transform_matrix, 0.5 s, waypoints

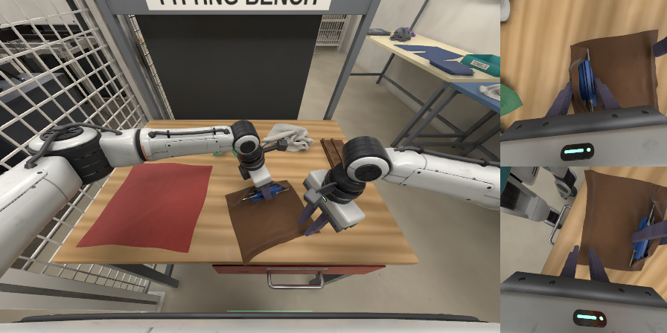R 331 -157 909, -5 13 -99, 94 34 0, 24. L 472 -50 877, 9 -25 -97, -94 -33 0, 54. Base. Head 0 49. Camera 148 0 1368, 66 0 -75, 0 -100 0
right matrix: -0.334 0.942 -0.045 0.331 0.932 0.337 0.131 -0.157 0.139 0.002 -0.990 0.909; gripper: 0.024
left matrix: 0.323 -0.942 0.088 0.472 -0.910 -0.335 -0.245 -0.050 0.261 -0.001 -0.965 0.877; gripper: 0.054
base: 0.000 0.000 0.000
head: -0.001 0.850

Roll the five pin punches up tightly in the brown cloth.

right matrix: -0.334 0.941 -0.044 0.331 0.932 0.337 0.131 -0.157 0.138 0.003 -0.990 0.909
left matrix: 0.324 -0.942 0.082 0.471 -0.910 -0.334 -0.245 -0.050 0.259 0.005 -0.966 0.877; gripper: 0.048
head: -0.001 0.849
